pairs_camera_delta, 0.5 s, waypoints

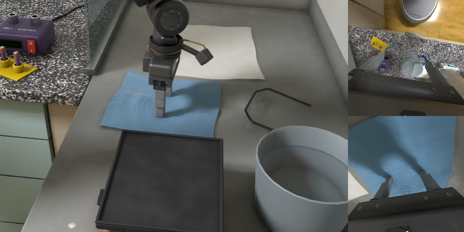R -23 -32 961, -5 80 59, -17 58 -80, 72. L -559 -314 861, -5 80 59, -99 -13 10, 110. Camera 557, 5 -80 -59

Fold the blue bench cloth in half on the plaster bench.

R: position x=-2 y=+3 z=+1 grip=-13 | L: position x=+1 y=+0 z=+1
